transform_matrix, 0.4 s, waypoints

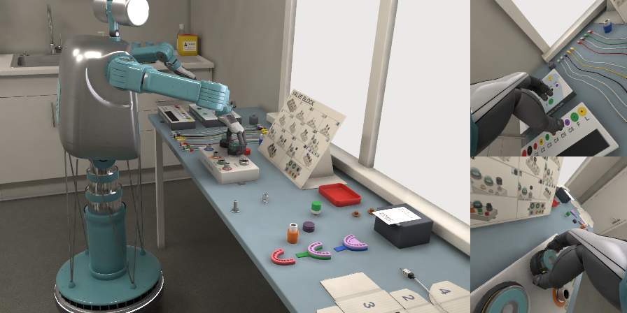R 478 -247 75, 1 0 -100, 28 -96 0, 52, tips 16 12 124, 24 79 125, 7 79 125. L 451 310 165, 0 0 -100, -100 0 0, 54, tips 15 -12 124, 24 -81 125, 6 -81 125. Base. Camera -185 -1861 716, 36 86 -36, 93 -37 3
right matrix: 0.960 0.279 0.006 0.478 0.279 -0.960 0.004 -0.247 0.006 -0.002 -1.000 0.075; gripper: 0.052; thumb: 0.016 0.012 0.124; index: 0.024 0.079 0.125; middle: 0.007 0.079 0.125
left matrix: 0.000 -1.000 -0.002 0.451 -1.000 0.000 -0.001 0.310 0.001 0.002 -1.000 0.165; gripper: 0.054; thumb: 0.015 -0.012 0.124; index: 0.024 -0.081 0.125; middle: 0.006 -0.081 0.125
base: 0.000 0.000 0.000

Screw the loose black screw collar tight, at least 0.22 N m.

right matrix: 0.943 0.333 0.002 0.476 0.333 -0.943 0.001 -0.247 0.002 0.000 -1.000 0.076; gripper: 0.055; thumb: 0.016 0.011 0.124; index: 0.024 0.080 0.125; middle: 0.007 0.082 0.125
left matrix: 0.000 -1.000 -0.001 0.451 -1.000 0.000 -0.001 0.310 0.001 0.001 -1.000 0.165
